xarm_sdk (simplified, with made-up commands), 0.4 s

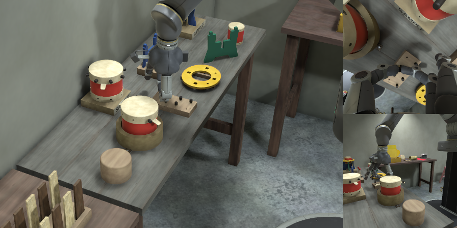R 664 -105 59, 8 -4 -100, 46 -88 7, 3, tips 0 -15 157, 30 98 175, 0 12 159, -30 96 176. Camera 208 1260 1021, 24 -78 -58, -95 -32 3
arm.set_servo_cartesian([663.7, -105.0, 59.1, 175.7, -2.9, 27.8])
arm.set_gripper_position(17)
arm.move_thumb(0.0, -14.7, 156.7)
arm.move_index(30.3, 98.4, 175.3)
arm.move_middle(0.0, 11.6, 159.5)
arm.move_ring(-30.3, 95.9, 175.7)

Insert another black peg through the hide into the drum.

arm.set_servo_cartesian([597.0, -54.0, 89.5, 167.3, -14.9, 22.4])
arm.set_gripper_position(0)
arm.move_thumb(0.0, -3.4, 150.7)
arm.move_index(30.3, 98.3, 175.4)
arm.move_middle(0.0, -7.6, 148.2)
arm.move_ring(-30.3, 94.4, 175.8)
